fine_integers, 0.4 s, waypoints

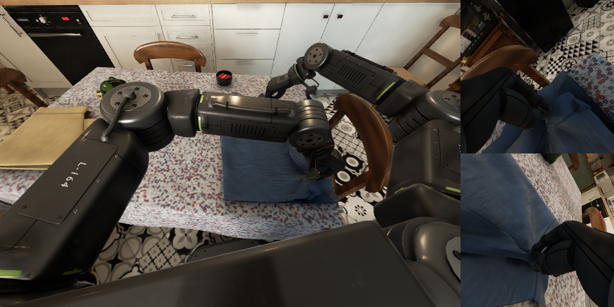R 600 -282 -1, 19 -7 -98, 34 94 0, 0, tips 13 51 97, 19 49 106, 4 35 100, -10 40 102, -24 41 92. L 266 -286 1, 0 0 -100, 20 98 0, 0, tips 12 -31 103, 18 -41 105, 3 -39 105, -11 -38 102, -23 -40 92. Base. Head -11 54. Camera 125 -17 377, 57 -11 -82, -20 -98 0
60005,-28176,-99,5094,28996,-501,0,1343,5051,9706,1913,4853,10591,419,3477,9974,-1041,3966,10212,-2358,4147,9173,26596,-28575,129,3215,31243,49,0,1202,-3116,10349,1799,-4074,10508,316,-3930,10529,-1101,-3816,10210,-2314,-3970,9167,0,0,0,-1990,9499

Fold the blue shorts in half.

60156,-30023,-105,5094,28996,-499,0,1756,6680,8409,1633,2496,9386,427,3474,10023,-1041,3959,10212,-2350,4143,9173,25929,-30116,18,3216,31243,49,0,1791,-6743,8135,1449,-1766,9166,487,-2714,9785,-1099,-3807,10207,-2309,-3966,9166,2,25,1,-1985,9498
